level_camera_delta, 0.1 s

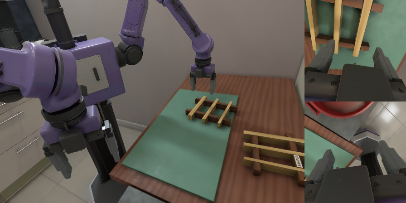R -173 283 247, 0 100 0, -96 1 -29, 94. L 184 399 717, 0 100 0, -81 0 59, 81. Base. Camera 520, -7 52 85, 99 14 0

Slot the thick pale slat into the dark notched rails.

R501500500 L537464511500500500513 B500500500
